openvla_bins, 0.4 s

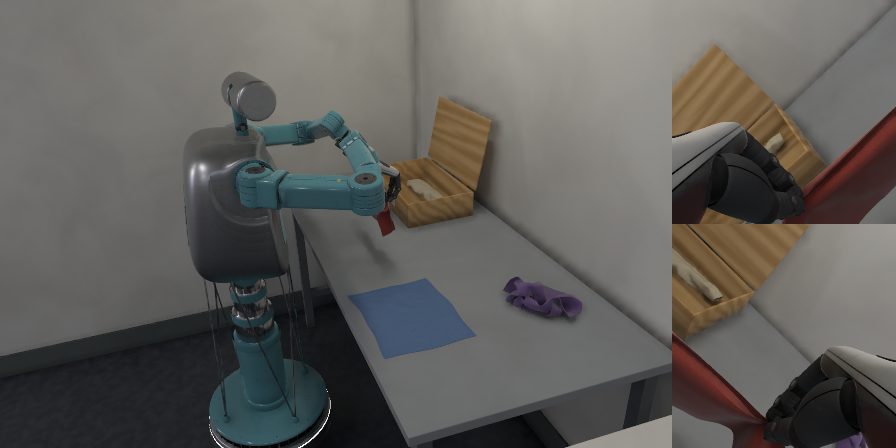R 165 -86 1763, 8 90 44, 96 -19 21, 0, tips 14 38 125, 20 51 126, 5 52 126. L 103 -179 1962, 7 89 44, -96 18 -22, 0, tips 15 -39 125, 21 -47 124, 7 -50 126. Base. Camera 963, -8 -89 -44

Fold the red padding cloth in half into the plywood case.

133 122 128 128 128 127 0 128 128 128 128 128 128 128 128 128 133 123 129 128 128 127 1 128 128 128 128 128 128 128 128 128 128 128 128
